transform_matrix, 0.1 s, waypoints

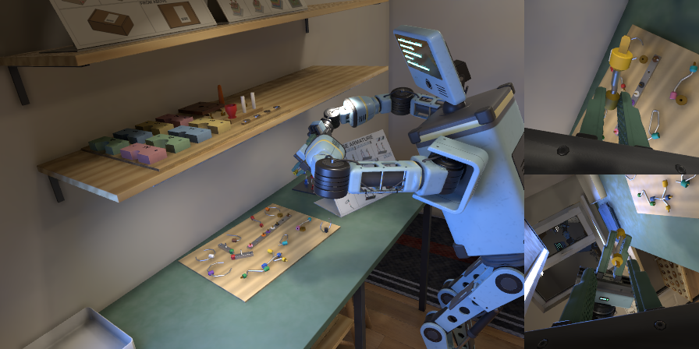R 600 114 340, -2 94 -35, -21 -34 -92, 36. L 600 211 287, 75 -13 -65, -66 -20 -72, 15. Base. Camera -245 1374 916, 61 -69 -40, -78 -62 -12
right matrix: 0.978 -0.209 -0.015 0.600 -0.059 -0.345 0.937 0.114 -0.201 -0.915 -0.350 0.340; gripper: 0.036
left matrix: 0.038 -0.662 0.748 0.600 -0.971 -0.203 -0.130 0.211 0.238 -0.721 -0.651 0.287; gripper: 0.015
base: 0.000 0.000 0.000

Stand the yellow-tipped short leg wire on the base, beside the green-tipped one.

right matrix: 0.979 -0.204 -0.014 0.601 -0.059 -0.343 0.937 0.114 -0.196 -0.917 -0.348 0.339
left matrix: 0.038 -0.663 0.748 0.599 -0.971 -0.202 -0.130 0.211 0.237 -0.721 -0.651 0.287; gripper: 0.000
base: -0.005 -0.012 0.061
